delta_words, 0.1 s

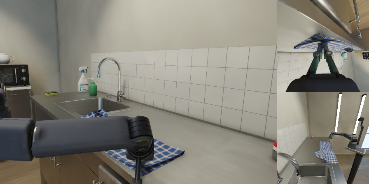R 13 305 539, 4 70 72, -100 0 5, 2. Camera 1247, 0 17 99, 100 -2 0

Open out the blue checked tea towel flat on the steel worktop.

R up 19 open 2
